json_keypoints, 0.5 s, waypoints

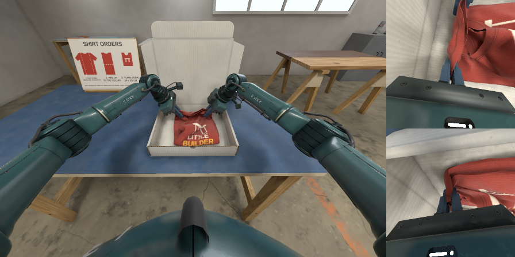R 641 -64 49, 23 48 -85, -96 -1 -26, 7. L 635 64 49, 23 -48 -85, -97 -1 -25, 5. Base. Head 0 42. Camera 113 0 424, 74 0 -67, 0 -100 0
{"right": {"points": [613.4, -121.4, 150.9, 653.7, -64.1, 52.5, 627.9, -64.4, 45.5]}, "left": {"points": [608.2, 120.9, 150.9, 623.0, 63.6, 45.7, 647.6, 63.9, 52.1]}, "base": [0.0, 0.0, 0.000], "head": [0.001, 0.733]}

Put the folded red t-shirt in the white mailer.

{"right": {"points": [611.0, -121.3, 146.1, 650.0, -64.0, 47.4, 626.5, -64.3, 40.9]}, "left": {"points": [606.9, 121.8, 146.2, 621.3, 64.5, 41.0, 645.0, 64.8, 46.9]}, "base": [-0.1, 0.2, 0.000]}
